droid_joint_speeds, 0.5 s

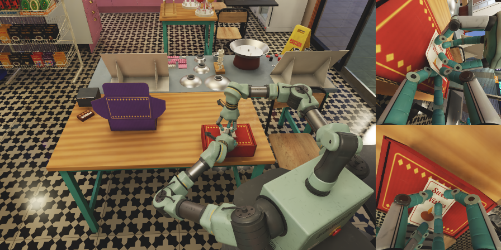R joints 101 22 -100 80 -112 102 -40, 573 -108 100, 3 1 -100, -43 -90 -2, 26, tips 0 -22 146, 18 11 146, -17 10 146. L joints 54 25 -61 123 -163 70 27, 504 -76 107, 51 -73 -45, 47 -20 86, 4, tips 0 11 147, 7 -4 146, -9 -5 146. Torso joints 247. Base. Camera -156 534 985, 65 -36 -67, -48 -88 1

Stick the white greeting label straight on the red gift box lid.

[0.00, 0.00, 0.00, 0.00, 0.00, 0.00, 0.00, 0.77, 0.000, 0.000, 0.000, 0.002, 0.000, 0.002, -0.004, 0.002, 0.002, 0.00, 0.04, -0.01, 0.09, -0.03, 0.04, 0.04, 0.94, 0.000, 0.000, 0.000, 0.003, -0.003, 0.000, 0.000, 0.000, 0.000, 0.000, 0.000, 0.000, 0.000]
